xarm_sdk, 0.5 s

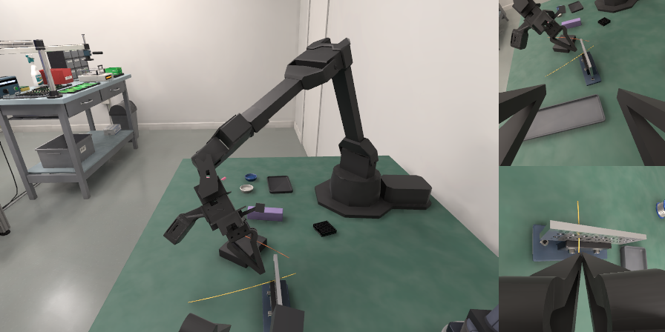R 306 -104 75, -49 44 -75, -7 84 53, 1. L 285 127 207, 1 -80 -60, -95 17 -24, 66. Camera 278 272 441, 9 -90 -42, -100 -9 -2
right.set_servo_cartesian([306.4, -104.3, 75.1, 144.7, -22.5, -160.0])
right.set_gripper_position(6)
left.set_servo_cartesian([284.5, 126.9, 207.2, -157.7, -49.9, -117.8])
left.set_gripper_position(850)

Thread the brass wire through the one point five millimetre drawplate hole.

right.set_servo_cartesian([310.4, -108.6, 84.8, 144.0, -23.4, -159.0])
right.set_gripper_position(393)
left.set_servo_cartesian([284.5, 126.8, 207.1, -157.6, -49.8, -117.9])
